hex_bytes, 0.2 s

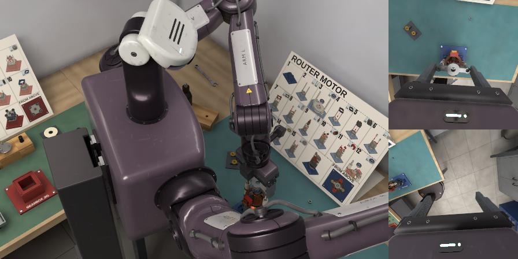R 387 811 320, 0 100 0, 39 0 -92, 110. L 168 1074 752, 13 99 10, 62 0 -78, 84. Base. Camera 1269, 0 75 66, 100 0 0

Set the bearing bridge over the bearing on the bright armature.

7FC804800800800800000804806806800800800538800800800
